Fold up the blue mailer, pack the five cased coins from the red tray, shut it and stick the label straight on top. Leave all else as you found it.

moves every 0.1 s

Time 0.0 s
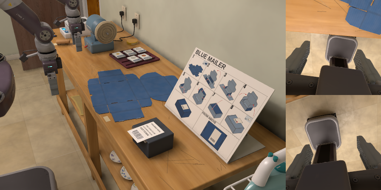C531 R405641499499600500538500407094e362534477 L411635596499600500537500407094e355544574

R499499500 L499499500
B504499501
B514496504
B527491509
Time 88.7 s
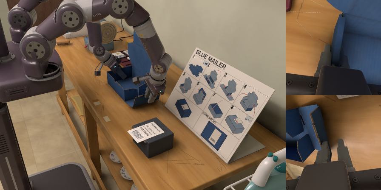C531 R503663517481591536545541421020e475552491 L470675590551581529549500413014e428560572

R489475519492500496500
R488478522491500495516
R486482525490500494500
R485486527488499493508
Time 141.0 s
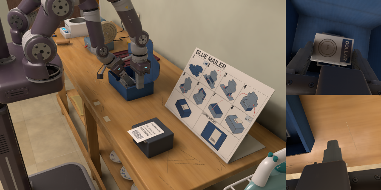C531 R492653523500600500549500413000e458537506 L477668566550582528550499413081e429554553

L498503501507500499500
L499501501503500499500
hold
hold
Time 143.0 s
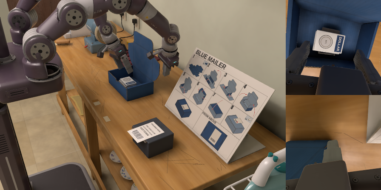C531 R521648548496594533552530420000e472554506 L474653567536593501550482415094e421538566

R481498519501500500500 L486486507501502509500
R491499508 L481491510502501510466
L478494511503501511500
L476497510504501512500
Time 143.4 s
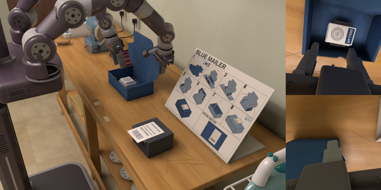C531 R517648552496594533552530420000e469552509 L468650571524597503550490414060e418534567

L475501509504501513500
L476506506503500514500
L481515503500500513500
L487525500497500511500
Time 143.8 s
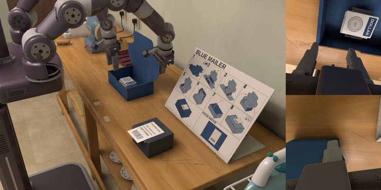C531 R517648552496594534552531420000e469552509 L458653574505600506550503413060e420535568

L493522500496500507500
L496510500
hold
R498498500
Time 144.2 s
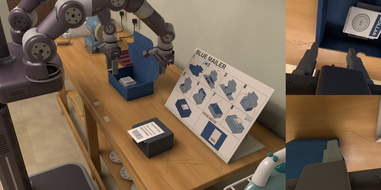C531 R518648552496594533552531420000e469552509 L457659574498600502550503413060e424540569

hold
hold
hold
L499499501
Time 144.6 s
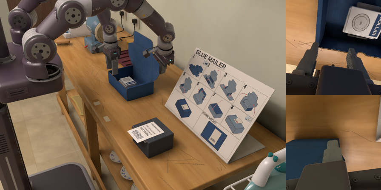C531 R518648552496594533551531420000e469552509 L457659574499600502550503413060e424540569

L499499501
hold
hold
L499504500
L499510499
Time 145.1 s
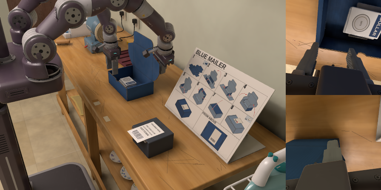C531 R518648552496594533552531420000e469552509 L457659574499600502550503413060e424540570

R498499498 L499512499
R497499494 L499510499
R492499487 L499508500
R486499483
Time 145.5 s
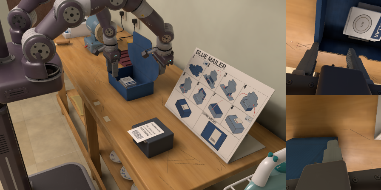C531 R517647550496594534552531420000e469551508 L457662574499600503550503413059e426543569

R481500484501500499500
R478500488502500497500
R474499494502500496500
R470498501502500495500
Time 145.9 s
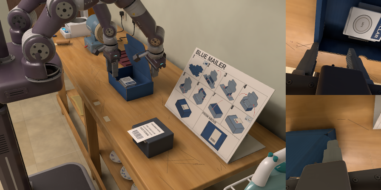C531 R507648544501593536553530421000e464544504 L457662574498600502550503413060e425543570

R471498509503500495500
R474498515503499496500
R479499517503499496500
R484499518503500496500
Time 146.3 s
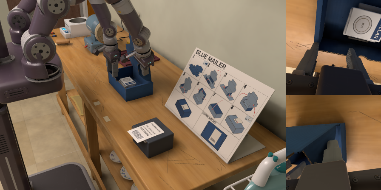C531 R498647547507592540555529422000e456540506 L457662574499600502549503413059e426543570

R489499521503500496500
R494499524502499496500
R501499526502499498500
R507499526
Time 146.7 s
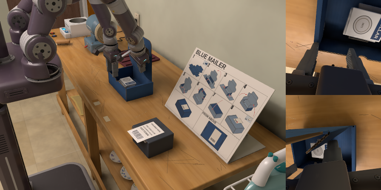C531 R495648556513590542556528422000e453541510 L457662574499600503550503413060e426543570

R513499521
R517499515
R512499508
R505499503
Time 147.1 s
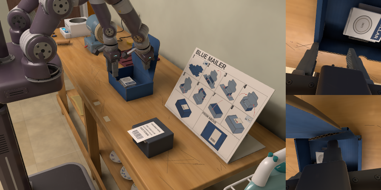C531 R500648563512589543556529423000e456543514 L457662574499600502550503413060e426543570

hold
hold
R485499490494501501500
R468498480487502503500
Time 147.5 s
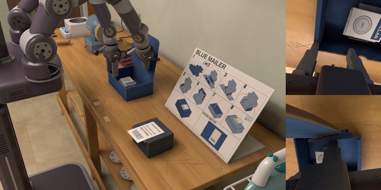C531 R498647562512591540556527422000e455542514 L457662574499600502550503413060e425543570

R461497476485503505500
R460499475484503505540 L498504501
R461505474484503505540 L498488509499500499500
R462512475484502505540 L497472519498501497460
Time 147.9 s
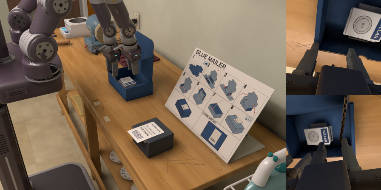C531 R484647552508597521552514416034e449533516 L457662574499600502550503413060e424541571

R468522479483502505520 L496470533495501493460
R475528484484503505500 L493480544493501491460
R486520491490502503500 L493489551493501491480
L496492553493502491500
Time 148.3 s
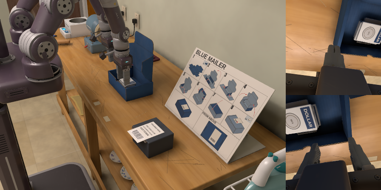C531 R472657544502600499548498412060e449538523 L455651589509599494548490413000e415534584

L500492551493502490500
L507493548494502490500
L519495543495502492500
L532498536496501494500
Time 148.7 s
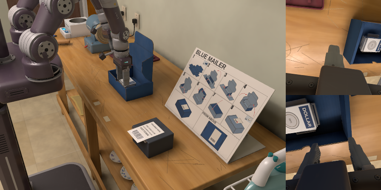C531 R472657544502600498548497412060e449538523 L459648613524595482543473414000e411538599

L540499530498500496500
R500500499 L544499523
L543499505
L539500483
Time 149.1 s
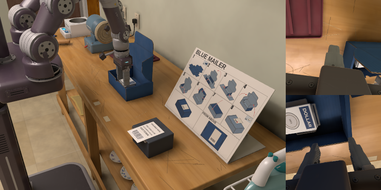C531 R472657544502600498548497412060e449538523 L476649623526594479542469415000e418549604

L530499464
L520499455
L510499468
hold
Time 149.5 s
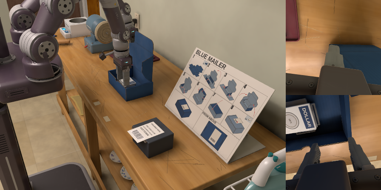C531 R472657544502600498548497412060e449538523 L486649609527594480542470414000e423549596

L500500498499501500500
hold
L499499499
hold
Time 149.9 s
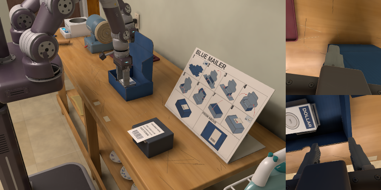C531 R472657544502600498548497412060e449538523 L486649608526594479542470414000e423549596

hold
L499499498
R499500499 L499499498
hold
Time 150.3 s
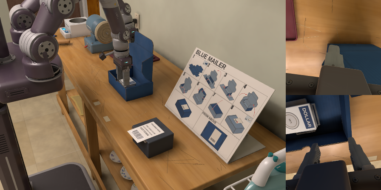C531 R472657544502600498548497412060e449538523 L486649608526594479542470414000e423549596

hold
hold
R499504499
R499509498
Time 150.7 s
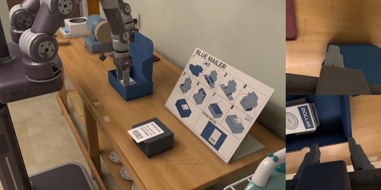C531 R472659544502600498548497412060e449539523 L486649608526594479542470414000e423549596

R499512498 L497499499
R499511499 L494499498
R499506499 L485499498
L478499497
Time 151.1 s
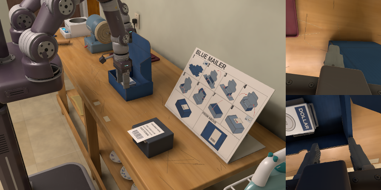C531 R472661543502600498548497412060e450541524 L482648607527594479542470414000e422547596

L476500493501500498500
L478500488502500497500
L481500481502500496500
L485499474503500495500
